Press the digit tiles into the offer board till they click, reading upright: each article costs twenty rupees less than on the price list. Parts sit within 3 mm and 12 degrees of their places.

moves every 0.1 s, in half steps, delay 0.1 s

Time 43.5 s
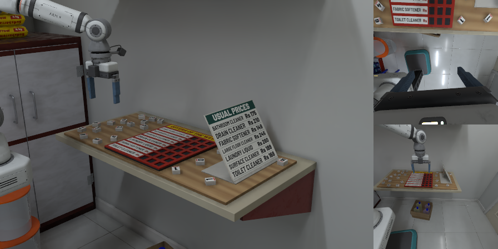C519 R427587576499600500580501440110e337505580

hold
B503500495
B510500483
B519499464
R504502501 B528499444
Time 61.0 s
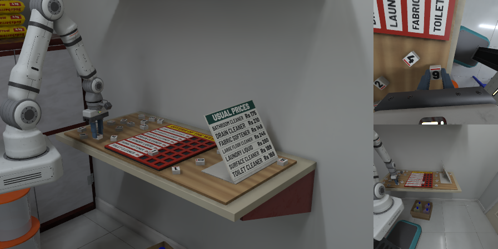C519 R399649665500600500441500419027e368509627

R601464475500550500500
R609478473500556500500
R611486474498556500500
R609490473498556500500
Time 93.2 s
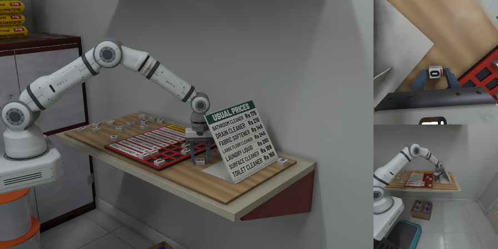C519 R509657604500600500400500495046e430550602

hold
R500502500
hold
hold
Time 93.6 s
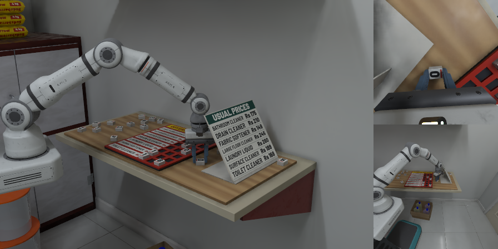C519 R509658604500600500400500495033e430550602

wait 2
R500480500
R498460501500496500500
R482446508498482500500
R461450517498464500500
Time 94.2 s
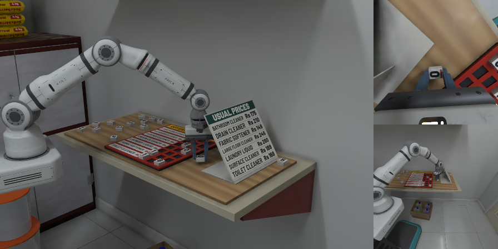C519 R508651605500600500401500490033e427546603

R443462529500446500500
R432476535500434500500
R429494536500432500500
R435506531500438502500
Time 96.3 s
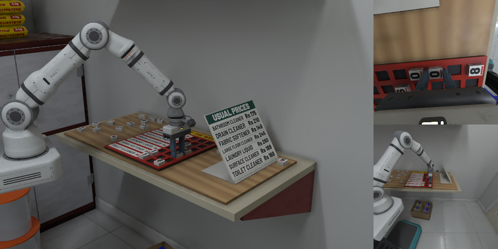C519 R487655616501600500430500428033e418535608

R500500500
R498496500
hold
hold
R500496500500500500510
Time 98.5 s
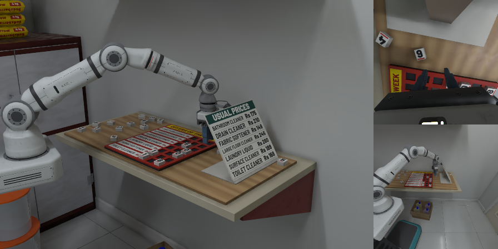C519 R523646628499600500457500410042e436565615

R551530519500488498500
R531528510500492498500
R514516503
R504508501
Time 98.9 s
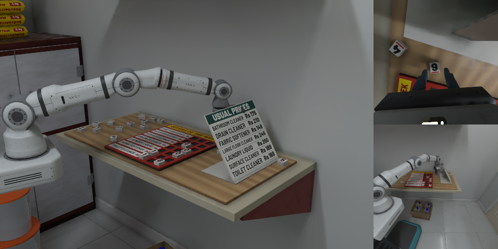C519 R532652632500600500465500406042e441582616

R502502500
hold
R500500500
hold
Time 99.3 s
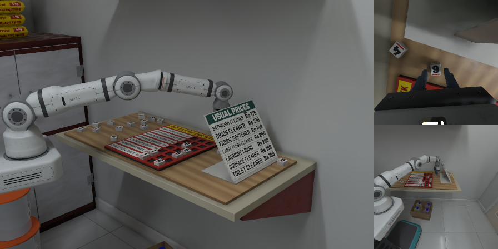C519 R532652632500600500464500407042e441583616

R500502500
R500516500
R500528500500502500500
R500526500
R502514500500500500476
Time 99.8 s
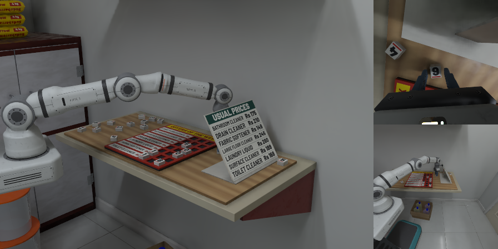C519 R532657632500600500464500407042e441585617

R500504500500500500500
R500504500
hold
hold
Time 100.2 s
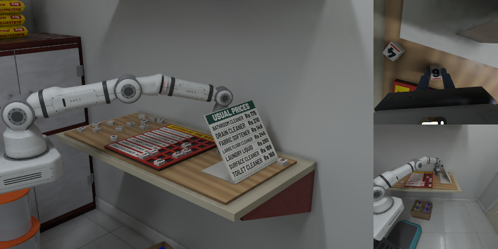C519 R533658632500600500464500407027e442586617

hold
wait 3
R500480500
R496458499500496500500
R484446500500480500500
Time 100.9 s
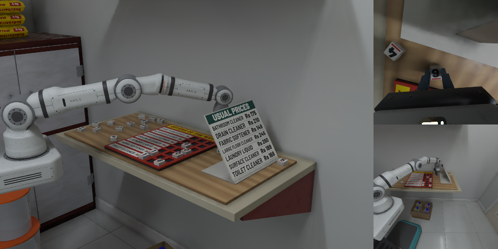C519 R533654632500600500464500407027e441584617

R463450501500458500500
R446462503500436500500
R431472504498422500500
R427486503498416501500
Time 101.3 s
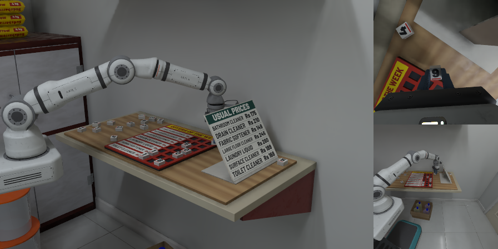C519 R523646632500600500504500400027e434562617

R427494503500416502500
R432506502500420502500
R438512501500426500500
R450518502500442500500
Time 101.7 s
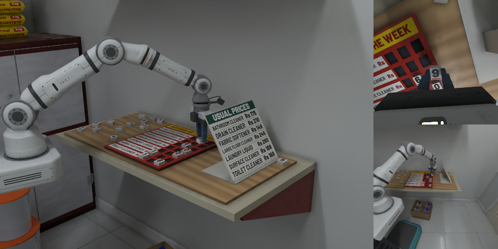C519 R508647633500600500558500418027e426547617

R467520502500460500500
R484522500500480502500
R494522501500492502500
R500516500
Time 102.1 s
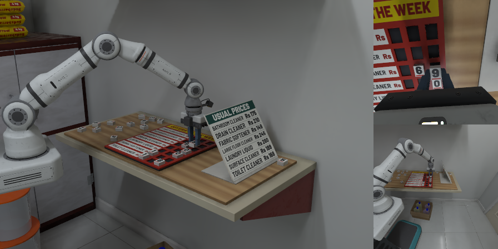C519 R504651633500600500572500431027e425546617

R500508500
R500502500
hold
hold
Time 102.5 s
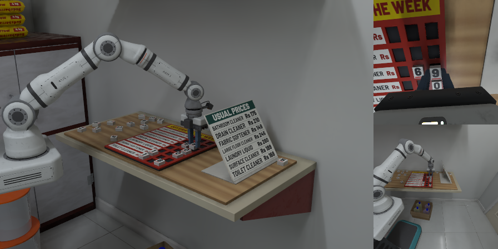C519 R504652633500600500572500431027e425546617

hold
R500504502
R500510502
R500522502
R500530500
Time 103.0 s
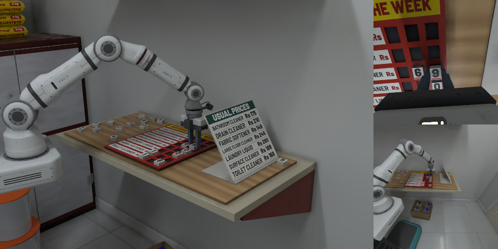C519 R504654634500600500572500431027e426547617

R500534500
R498536500
R498518500
R498498500
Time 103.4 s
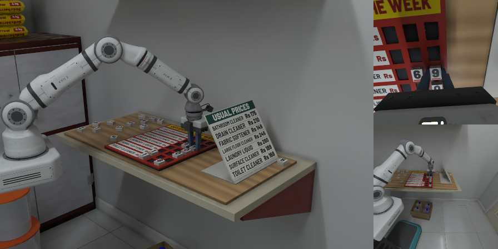C519 R504655634500600500572500431027e427548617

R498494500
hold
hold
R498494500498500500510
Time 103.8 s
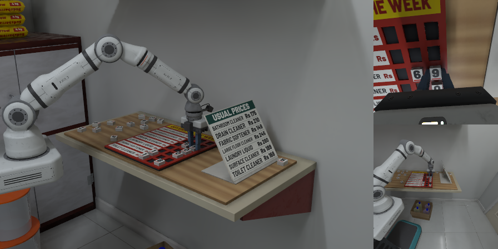C519 R504655634500600500572500431027e426548617

R498496500498500500506
hold
hold
R500498500
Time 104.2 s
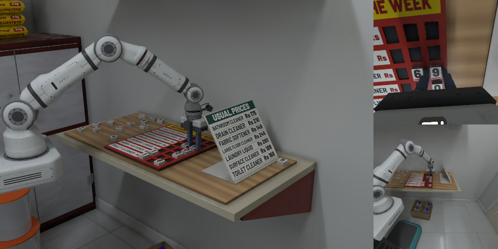C519 R504655634500600500572500431033e426547617

R500492500
R500476500
R497460503500500500514
R483450520
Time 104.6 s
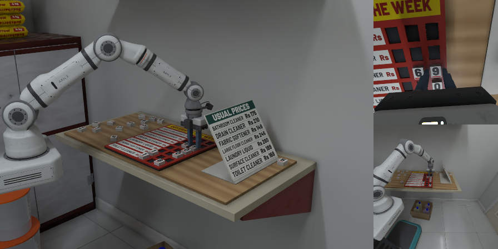C519 R504650634500600500572500431033e424545617

R465452543
R446462567500502500500
R436474583
R431486590500502500500
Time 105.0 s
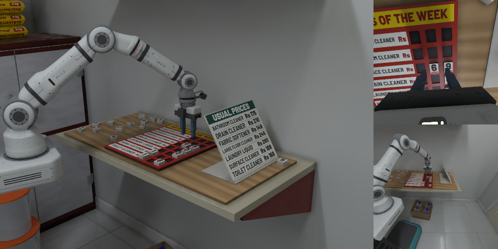C519 R494642646500600500571499430047e417537623

R431492590502502500500
R429496590
R431498590500502500500
R430498592500504500500
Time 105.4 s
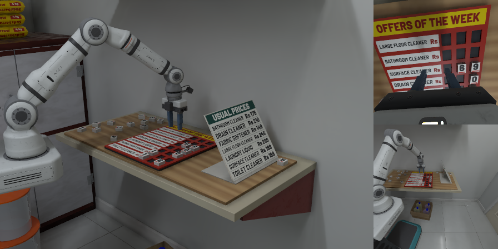C519 R480641665501600500571499429047e409533631

R430500592
R429500590
R431500590501502502500
R431502590
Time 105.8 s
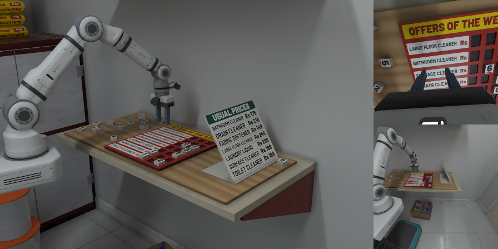C519 R466641684500600500569499428047e402531640

R431506590500502500500
R429510590500502500500
R429516588
R439530580502502500500
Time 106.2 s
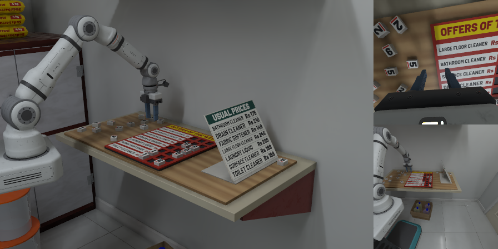C519 R451643703500600499568499427047e396532650

R448540568
R464540547
R479530528
R491520510
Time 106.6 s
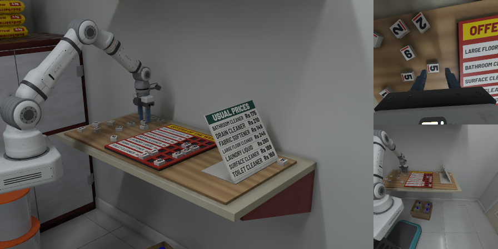C519 R444651713500600500568500426047e394537657

R497510503
R500504500
hold
hold
R500514500500502500500
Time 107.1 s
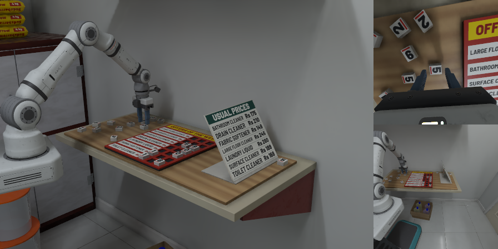C519 R443652714500600500568500426047e394538658

R500528500
R500528500
R500516500500502500477
R500506500
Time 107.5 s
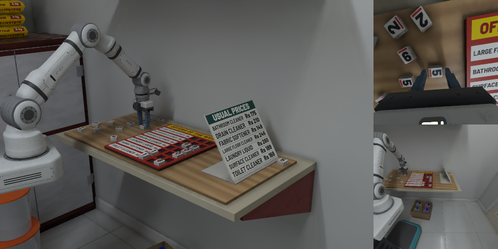C519 R443657714500600500567500426047e395540659

R500504500500500500500
hold
hold
hold
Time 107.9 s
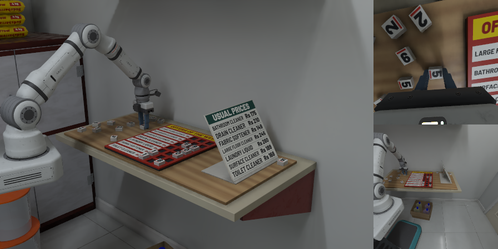C519 R443658714500600500567500425033e395540659

hold
R500478500
R503456497500498500500
R517442480500488500500
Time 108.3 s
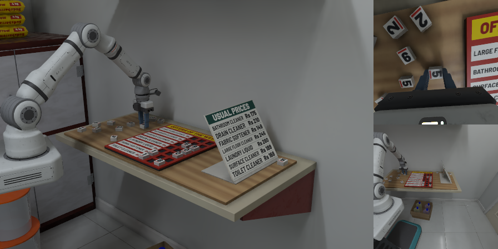C519 R444654714500600500567500426033e394538658

R537442460500476500500
R557452442500462500500
R571464429498454500500
R577476422498450500500
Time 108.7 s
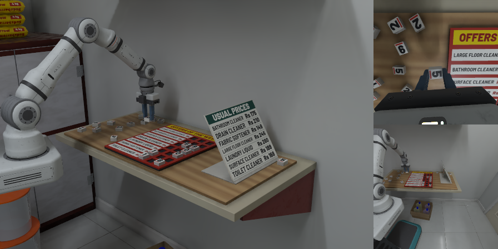C519 R454644703500600500583500444033e397534650

R577484420498448500500
R577490422500448500500
R577492422500448500500
R577496422498448500500
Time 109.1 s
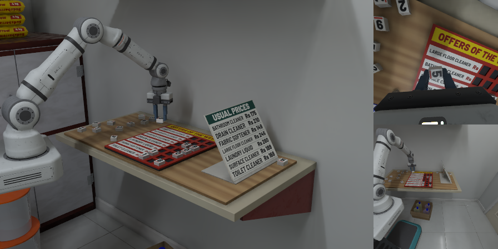C519 R470641686500600500597501478033e404534641

R577496422499448498500
R575500422498448500500
R577500422500448500500
R577502422500448500500
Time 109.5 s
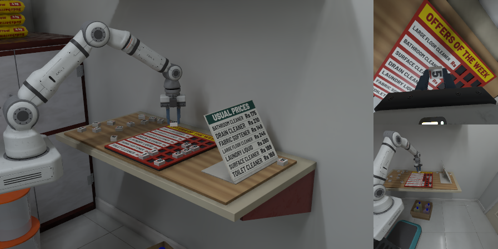C519 R485641670500600500599500515033e412538634

R577502422500448498500
R575506422499448498500
R574512423498448500500
R571522427498452500500
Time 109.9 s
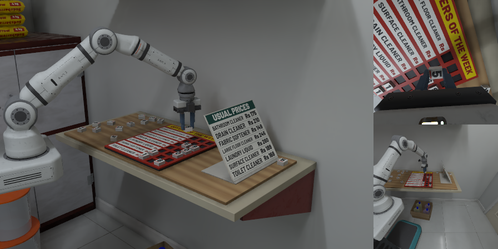C519 R501642654500600500587500549033e421544627

R566530434500456500500
R552530447500464498500
R536528463500476498500
R517524481499488498500
